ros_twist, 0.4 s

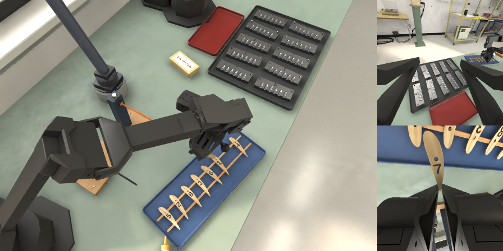R 326 -100 58, -45 -15 -88, -7 -98 20, 5. L 269 492 334, 79 -53 -31, -53 -84 6, 66. Camera 448 -393 714, -21 46 -87, 91 41 0

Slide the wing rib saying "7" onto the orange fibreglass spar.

right_twist: {linear: {x: 0.011, y: 0.000, z: 0.040}, angular: {x: -0.42, y: 0.07, z: -0.95}}
right_gripper: {position: 0.000}
left_twist: {linear: {x: 0.000, y: 0.000, z: 0.000}, angular: {x: 0.00, y: 0.00, z: 0.00}}
left_gripper: {position: 0.066}
